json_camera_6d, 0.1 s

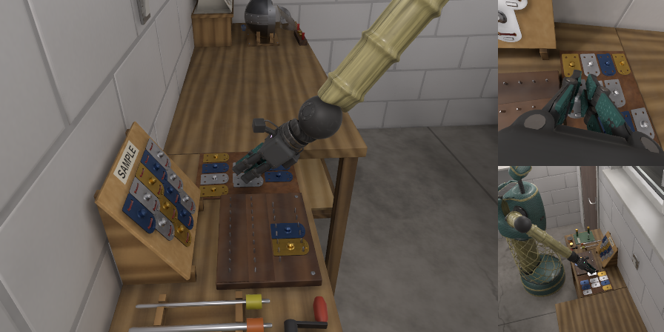R -7 9 878, -65 46 61, 34 -54 77, 12. Base. Camera 571, -2 -82 -57
{"arm": {"position": [-0.007, 0.009, 0.878], "rotation": [-0.681, -0.705, -0.195, 0.339, -0.540, 0.770], "gripper": 0.012}, "base": [0.000, 0.000, 0.000]}

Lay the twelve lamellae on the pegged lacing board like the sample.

{"arm": {"position": [0.015, 0.008, 0.841], "rotation": [-0.682, -0.705, -0.195, 0.340, -0.541, 0.769], "gripper": 0.000}, "base": [0.000, 0.000, 0.000]}
